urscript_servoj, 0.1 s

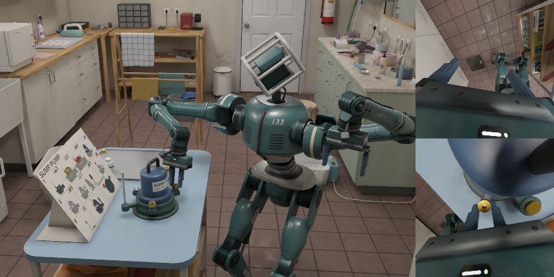R joints 98 64 -98 127 -97 80 -124, 400 -233 82, 20 3 -98, 15 -99 0, 27. L joints 168 70 -135 103 119 -115 29, 331 402 318, 0 0 -100, 0 -100 0, 110. Torso joints 325. Base. Camera 1560 783 924, -74 -55 -39, -59 80 0
servoj([1.7083, 1.1115, -1.7084, 2.2145, -1.6966, 1.4026, -2.1719]) # right
rq_move(192) # right
servoj([2.9357, 1.2265, -2.3634, 1.7900, 2.0699, -2.0046, 0.5020]) # left
rq_move(0) # left
set_torso([0.325])
set_base([0.000, 0.000, 0.0000])

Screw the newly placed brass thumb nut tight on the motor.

servoj([1.6975, 1.0374, -1.6957, 2.2068, -1.7309, 1.5050, -1.6404]) # right
rq_move(214) # right
servoj([2.9365, 1.2261, -2.3629, 1.7901, 2.0706, -2.0052, 0.5025]) # left
set_base([0.000, 0.000, -0.0001])
